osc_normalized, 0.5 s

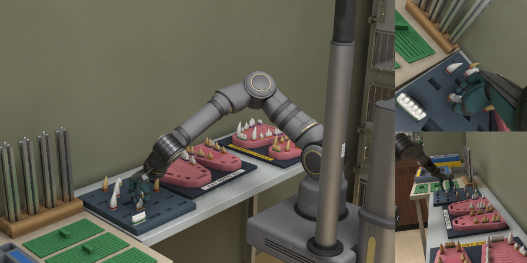R 439 336 845, 0 0 -100, 100 1 0, 23, tips 13 21 105, 17 56 106, 4 57 105. Base. Camera -744 1271 1605, 67 -66 -34, -70 -71 0

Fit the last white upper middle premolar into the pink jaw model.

[0.001, 0.000, -0.008, 0.000, 0.000, 0.000, 0.84, 0.001, 0.041, 0.001, 0.000, -0.061, 0.001, 0.000, -0.046, 0.001, 0.000, 0.000, 0.000]
